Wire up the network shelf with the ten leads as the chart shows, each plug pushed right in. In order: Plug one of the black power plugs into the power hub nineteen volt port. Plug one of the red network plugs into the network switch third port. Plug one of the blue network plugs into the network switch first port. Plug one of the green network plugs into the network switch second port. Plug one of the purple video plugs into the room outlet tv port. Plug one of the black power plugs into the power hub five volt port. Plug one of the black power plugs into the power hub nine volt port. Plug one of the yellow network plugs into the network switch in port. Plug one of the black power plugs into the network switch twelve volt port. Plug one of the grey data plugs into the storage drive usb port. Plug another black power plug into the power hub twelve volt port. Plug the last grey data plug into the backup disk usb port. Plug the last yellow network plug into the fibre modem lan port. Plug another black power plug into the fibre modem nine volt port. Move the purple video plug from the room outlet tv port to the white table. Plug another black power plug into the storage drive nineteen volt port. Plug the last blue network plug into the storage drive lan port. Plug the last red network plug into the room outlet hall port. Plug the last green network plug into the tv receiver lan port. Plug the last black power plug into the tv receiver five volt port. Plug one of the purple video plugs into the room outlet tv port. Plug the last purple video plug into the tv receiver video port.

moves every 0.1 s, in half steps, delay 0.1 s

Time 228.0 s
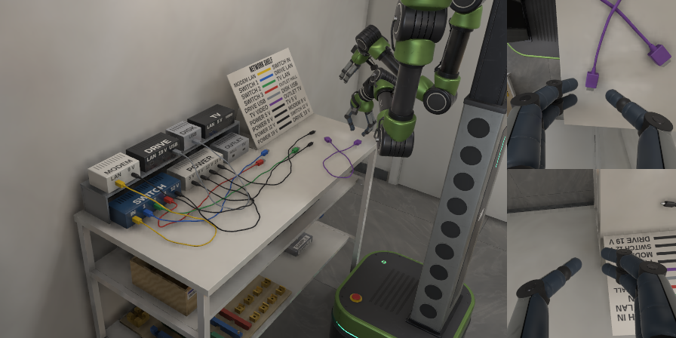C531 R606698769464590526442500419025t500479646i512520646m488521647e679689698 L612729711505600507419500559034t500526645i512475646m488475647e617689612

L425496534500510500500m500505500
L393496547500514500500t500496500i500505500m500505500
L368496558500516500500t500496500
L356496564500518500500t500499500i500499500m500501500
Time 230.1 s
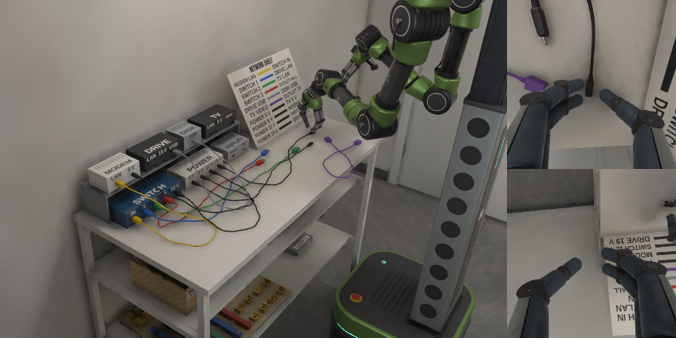C531 R606698769464590526442500419025t500479646i512520646m488521647e679689698 L569738731505600505432500573019t500519645i512482647m488482646e607684634

L502530498t500496500i500505500m500504500
L500520498t500495500
L500510498t500495500i500505500m500504500
Lt500495500i500505500m500505500
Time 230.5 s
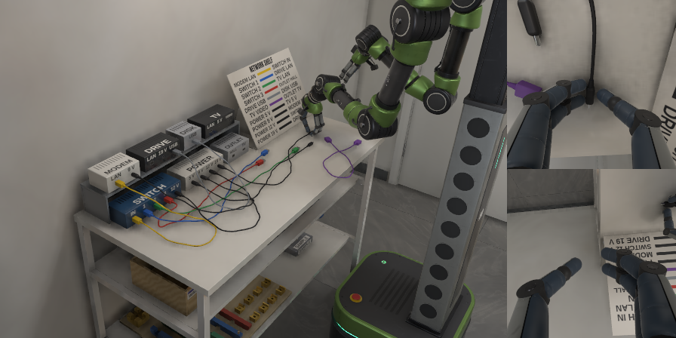C531 R606698769464590526442500419025t500479646i512520646m488521647e679689698 L569741731505600505432500573012t500514645i512486646m488486646e607684634

Lt500495500i500505500
Lt500500499i500505500m500500501
Lt500496498i500503499m500503499
Lt500489495i500508497m500509496
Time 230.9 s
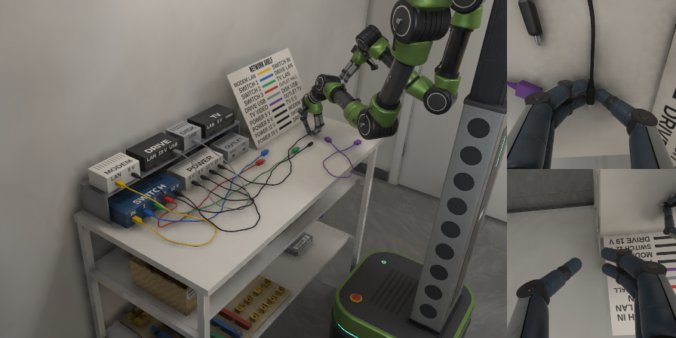C531 R606698769464590526442500419025t500479646i512520646m488521647e679689698 L569741731505600505432500573009t500513645i512487647m488487647e607684634

Lt500482492i500513495m500515494
Lt500482491i500514494m500515493
L500502498
L500492498t500484492
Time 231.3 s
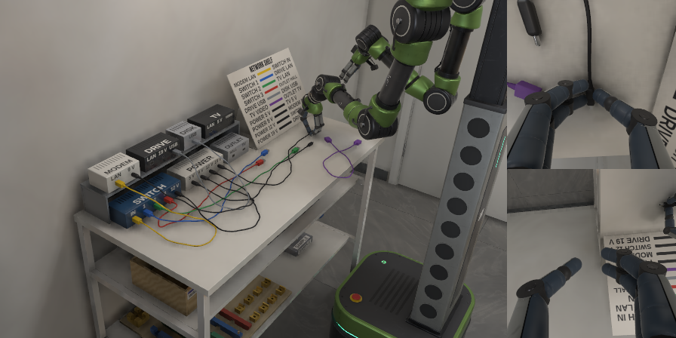C531 R606698769464590526442500419025t500479646i512520646m488521647e679689698 L569742731505600505432500573005t500510644i512488645m488488646e607684634

L501478496502498500500m500514494
L507452489502482500500t500486494i500512496m500512495
L513430480502462500500t500489495i500509497m500510496
L521424472500442500500
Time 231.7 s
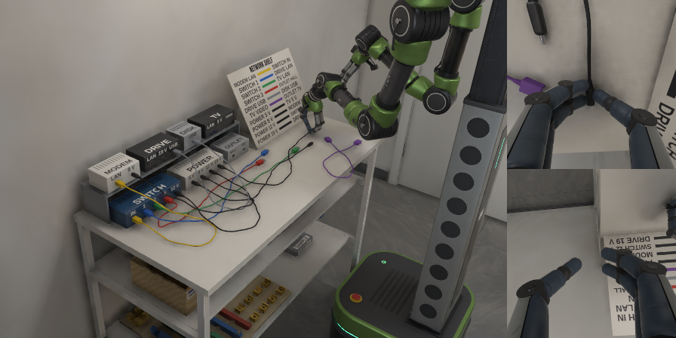C531 R606698769464590526442500419025t500479646i512520646m488521647e679689698 L570736730505600506427499568005t500510644i512488646m488488646e608685633

L524430467500430500500t500488495i500510496
L524438467500426500500t500486493i500512495m500512495
L521446470500430500500t500484492i500513494m500514494
L518458475500444500500i500514494
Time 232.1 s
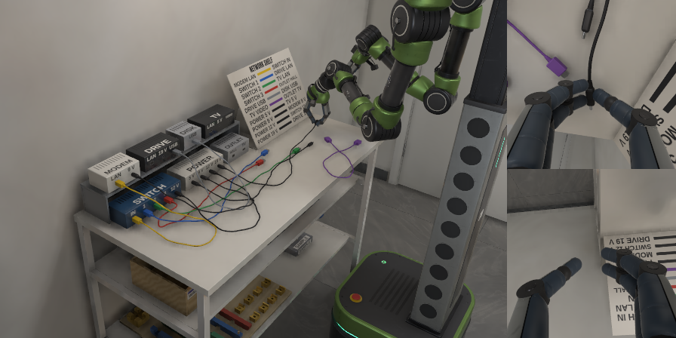C531 R606698769464590526442500419025t500479646i512520646m488521647e679689698 L573726725502600508407499537005t500510644i512488646m488488646e610685632

L514470483500460500500t500484492
L509482490
L503490495498488500500t500489495i500510496m500510496
hold
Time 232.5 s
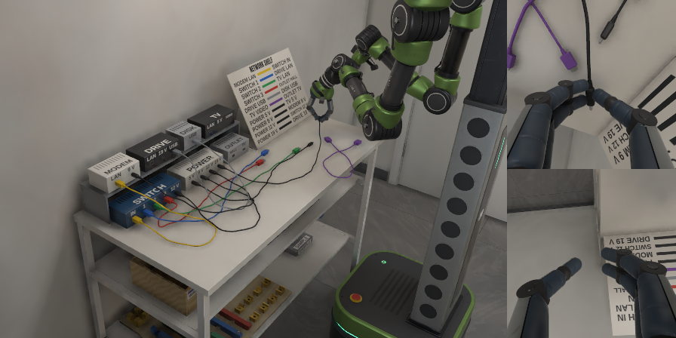C531 R606698769464590526442500419025t500479646i512520646m488521647e679689698 L575722723501600508402499520005t500510644i512488646m488488646e611685633

hold
hold
hold
B500503500
B500513500
